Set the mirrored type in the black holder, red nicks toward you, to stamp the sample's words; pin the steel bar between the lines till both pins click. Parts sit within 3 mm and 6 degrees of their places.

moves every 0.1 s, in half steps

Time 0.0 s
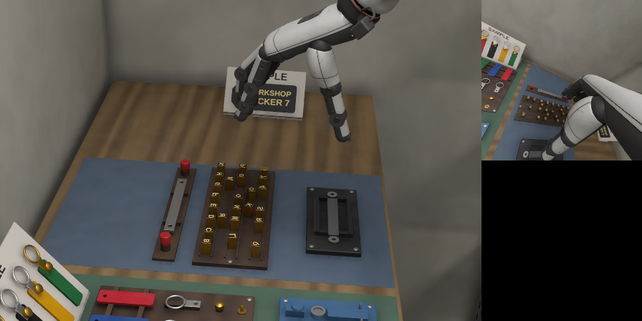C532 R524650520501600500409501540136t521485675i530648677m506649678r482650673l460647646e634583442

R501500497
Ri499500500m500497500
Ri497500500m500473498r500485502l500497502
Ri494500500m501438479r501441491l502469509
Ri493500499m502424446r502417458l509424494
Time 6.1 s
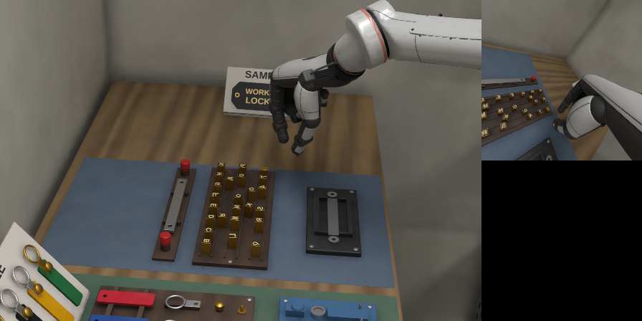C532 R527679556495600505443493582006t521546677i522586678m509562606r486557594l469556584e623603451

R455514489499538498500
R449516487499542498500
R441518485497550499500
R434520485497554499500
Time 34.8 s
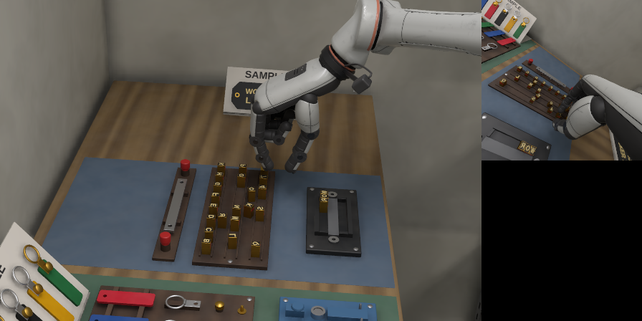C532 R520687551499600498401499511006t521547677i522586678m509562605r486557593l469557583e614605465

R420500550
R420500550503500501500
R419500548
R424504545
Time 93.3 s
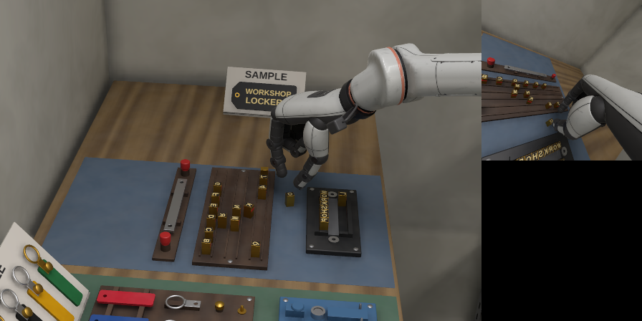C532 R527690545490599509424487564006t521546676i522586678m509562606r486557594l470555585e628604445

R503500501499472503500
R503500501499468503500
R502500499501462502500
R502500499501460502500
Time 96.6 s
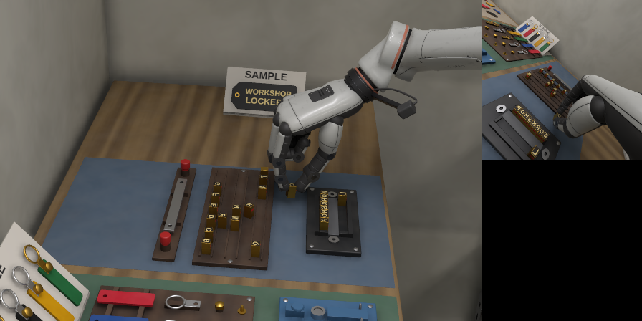C532 R528693543482598496403482483000t521550676i523580678m509561597r487557586l471556578e616605466

R556456477499520498500
R574480472499526498500m500500496r500501496l500501497
R578500472501526497500
R572512473501524497500m500501497r500502498l500501498
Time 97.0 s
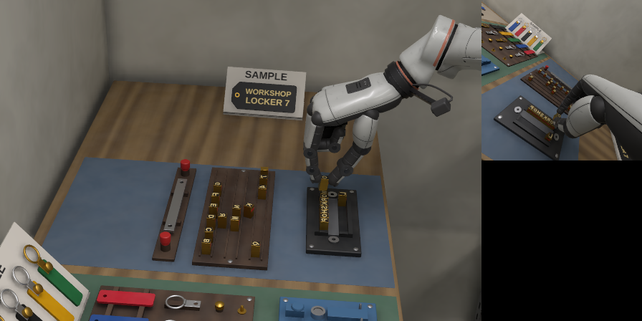C532 R543686538483598500402483502000t521550676i523580678m509562592r486558581l469558573e624603448

R552524482498518497500
R525534495498508497500m500502498r499502499l500501499
R508530502
R502514499r499502499
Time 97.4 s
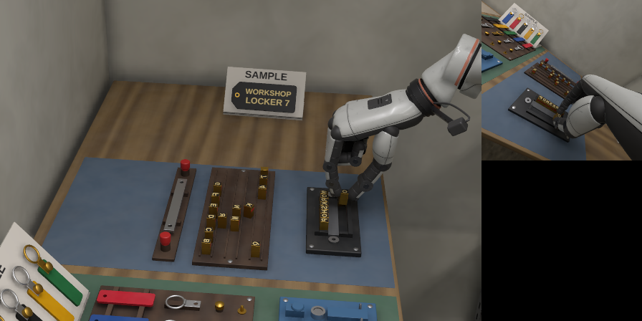C532 R550692537484599500402484510000t521550676i523580678m509564590r486560580l469559572e626604443

R501502497
R501500497
hold
hold
R500506500501506497500
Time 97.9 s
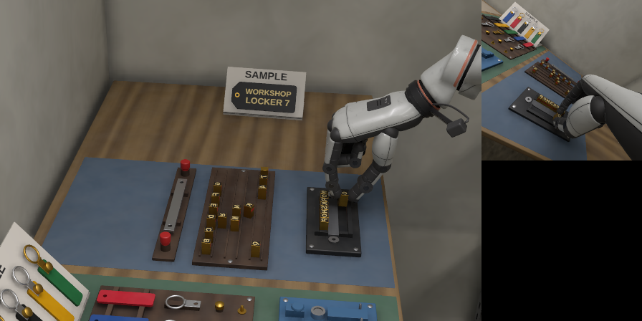C532 R550693537484599500402484510001t521550676i523580678m509564589r485561580l469560572e625604444

R499510503500510496500
R501508502
R503504501
R502506499
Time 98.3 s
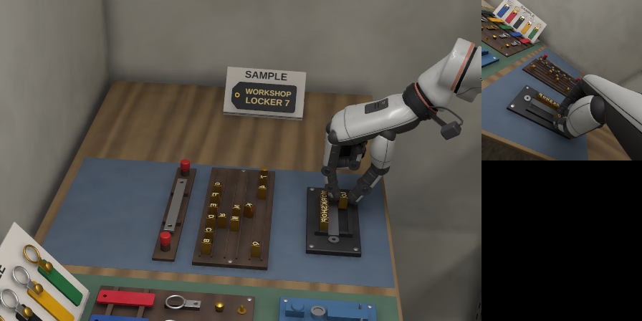C532 R550695538486599500402486514001t522551676i523580678m509564589r485561580l469559572e626604444

R502508499
R500506500
R501502502
R501502502
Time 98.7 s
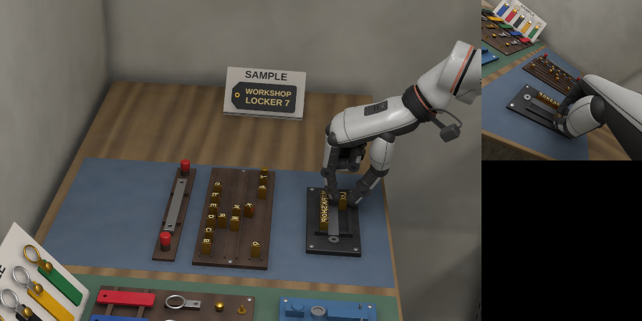C532 R550696538486599500402486514000t522551676i523581678m509564589r485561580l469559572e625603445

hold
hold
Rt501509498i501492498
Rt500503499i500497499
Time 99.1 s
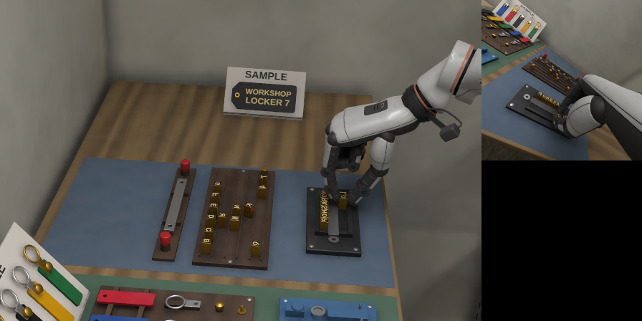C532 R550696538486599500402486514000t522551676i523581678m509564589r485561580l469559572e625603445

Rt500499500i500501500
Rt500498500
Rt500498500i500502500
hold
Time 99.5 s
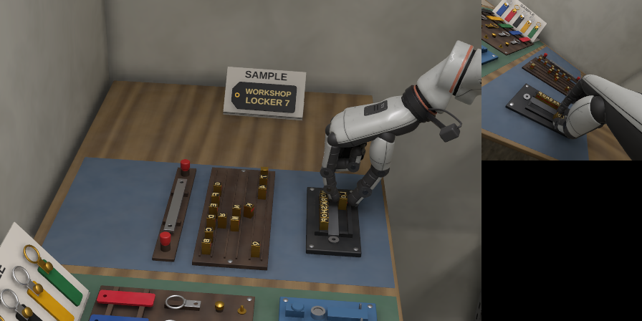C532 R550696539486599501402486514003t522548676i523582678m509564589r485561580l469559572e625603445

Rt500499500
hold
R501496497i499502500
R500474496r501500500l499500500
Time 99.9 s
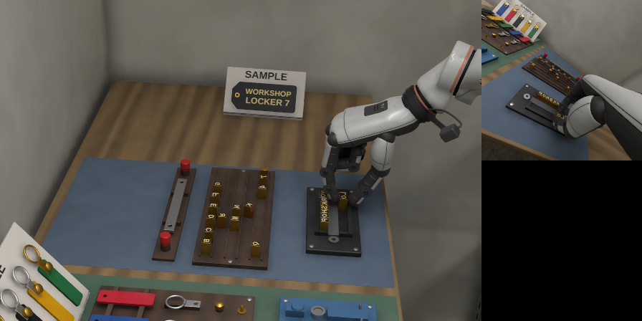C532 R550696539486599501402486514004t522548676i523583678m509564589r485561580l469560572e625604445

R492452493
R461454480500496500500i500501500m500499502r501499502l500499502
R428470467501492502500i500501500m500501505r500498506l502496504
R409486457501490502500t500499500m500500507r499498505l501499504
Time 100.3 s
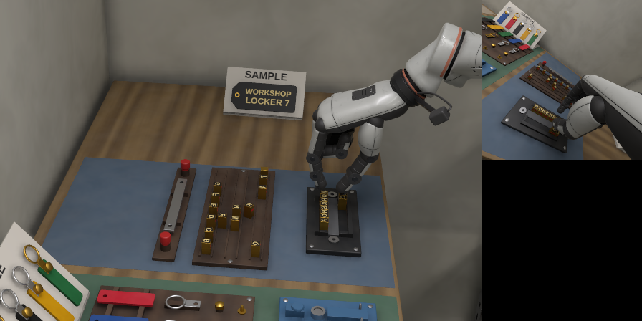C532 R542687535486599501402486511005t522548676i523585678m510564591r487559582l468558574e627604444

R404494456499490503500i500501500m500496508r499498509l501498507
R401500455500490504500m499498509l501499506
R404500456501490506500m499499507r500499507l501500503
R404500456501490506500m499502505r500500503l501500502
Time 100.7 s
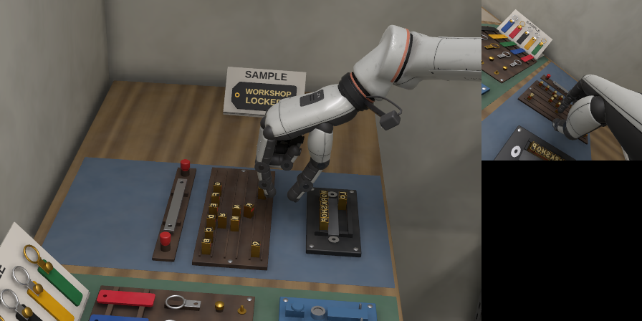C532 R523687527486599500401486504005t522547676i523586678m509561601r486557591l469556581e624603450

R404500456500490504500i499500500m500500503r500500502l501500503
R403500454498490505500m500500502r500500501
R409502457499492507500
R433514467501494506500
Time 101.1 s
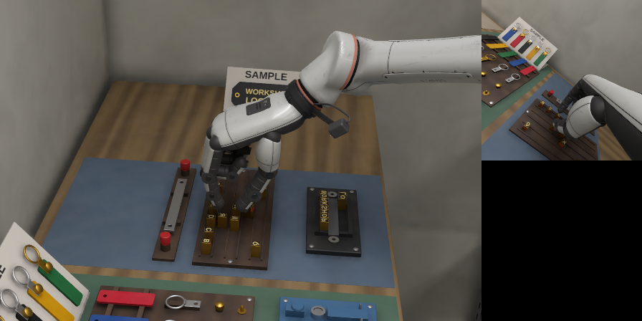C532 R501687518485599498401485497006t522547676i522586678m509562605r486557594l470556584e617603457

R458522478500496504500
R480518488
hold
hold
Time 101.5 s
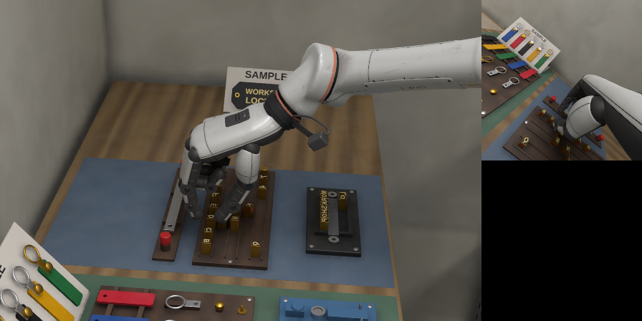C532 R493690515483599498402483494006t522547676i522586678m509562605r486557594l470556584e614604459

hold
hold
hold
R501514493
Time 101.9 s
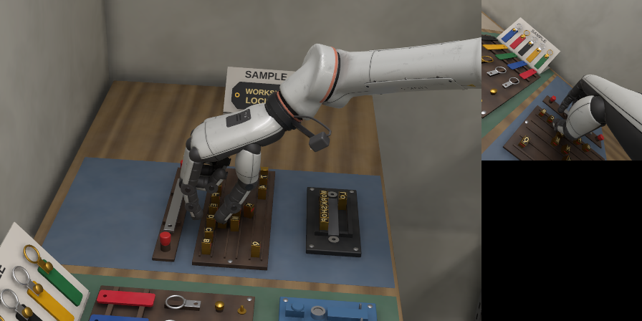C532 R493690515483599498402483494006t522547676i522586678m509562605r486557594l470556584e614604459

R502526487500502500500
R502526487i501500500
R501518490500502500500
R502512495
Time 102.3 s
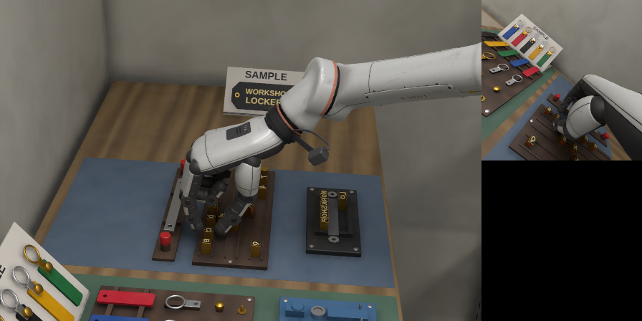C532 R493695513483599498402483496006t522547676i523586678m509562605r486557594l470556584e614604459

R501506497i499500500
R501502497
hold
Rt500502500i500498500
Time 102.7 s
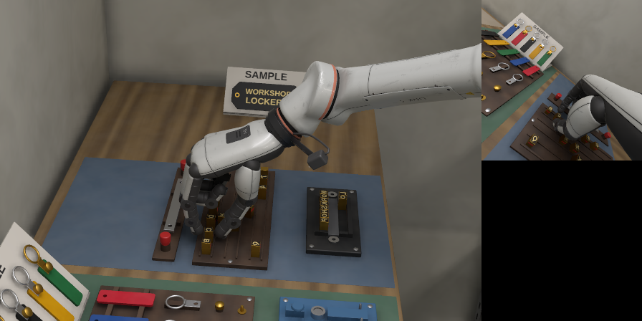C532 R493696513483599498402483496006t522547676i522586678m509562605r486557594l470556584e614604459

Rt499504500i500496500
Ri500496500
Rt500504500i501496500
Rt500499500i500499500
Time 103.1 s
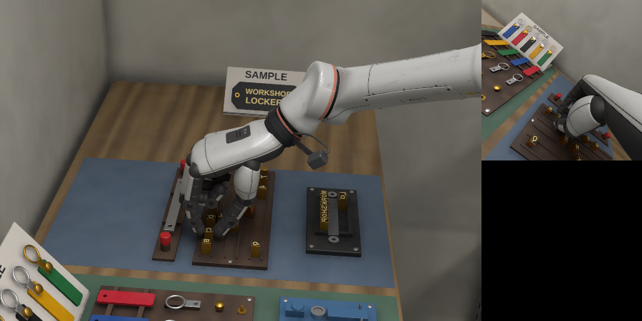C532 R493696513483599498402483496001t521550677i523583678m509562605r486557594l470556584e614604459

Rt501504499i501495499m500500499r500500499
Rt501509497i501491497m500500495r500500496l500500496
Rt502512497i502488496l501500496
R501496497m500500495r500500496l501501496
